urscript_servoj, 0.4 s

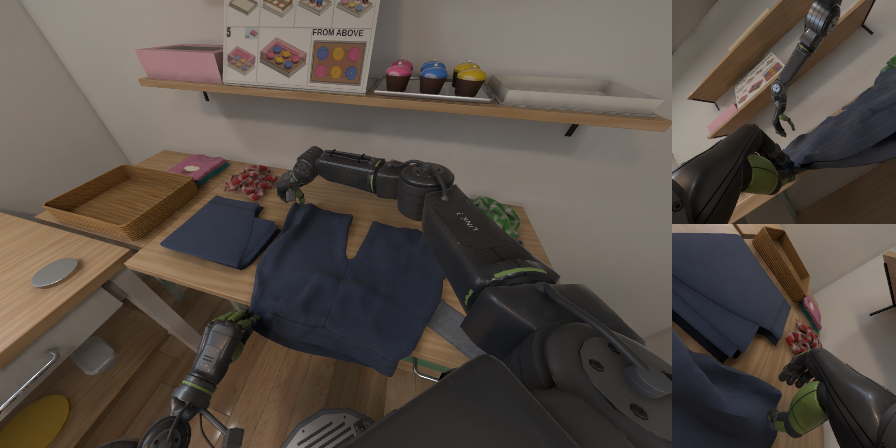R joints 86 25 -95 53 83 -41 -14, 715 -173 933, 22 -20 -95, 75 66 3, 43, tips 16 17 124, 21 74 125, 4 76 125, -13 79 122, -28 81 109. L joints 54 51 -112 121 -72 -51 122, 388 41 872, 59 -52 -61, -46 41 -79, 0, tips 15 -39 125, 21 -53 126, 4 -50 125, -13 -47 122, -27 -49 109. Torso joints 427. Base. Head -26 43. Camera 98 -36 1401, 66 -32 -68, -43 -90 0
servoj([1.4942, 0.4314, -1.6545, 0.9253, 1.4414, -0.7082, -0.2509]) # right
rq_move(142) # right
set_thumb([0.016, 0.017, 0.124]) # right
set_index([0.021, 0.074, 0.125]) # right
set_middle([0.004, 0.076, 0.125]) # right
set_ring([-0.013, 0.079, 0.122]) # right
set_little([-0.028, 0.081, 0.109]) # right
servoj([0.9370, 0.8840, -1.9604, 2.1126, -1.2627, -0.8868, 2.1364]) # left
rq_move(255) # left
set_thumb([0.015, -0.039, 0.125]) # left
set_index([0.021, -0.053, 0.126]) # left
set_middle([0.004, -0.050, 0.125]) # left
set_ring([-0.013, -0.047, 0.122]) # left
set_little([-0.027, -0.049, 0.109]) # left
set_torso([0.427])
set_base([0.000, 0.000, 0.0000])
set_head([-0.4496, 0.7514])

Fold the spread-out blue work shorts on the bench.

servoj([1.4752, 0.3680, -1.6616, 0.8412, 1.4069, -0.6780, -0.2139]) # right
rq_move(128) # right
set_thumb([0.015, 0.016, 0.124]) # right
set_index([0.021, 0.079, 0.125]) # right
set_middle([0.004, 0.078, 0.125]) # right
set_thumb([0.020, -0.076, 0.106]) # left
set_index([0.019, -0.030, 0.116]) # left
set_middle([0.005, -0.041, 0.120]) # left
set_little([-0.028, -0.050, 0.109]) # left
set_base([0.000, 0.000, 0.0001])
set_head([-0.4477, 0.7516])
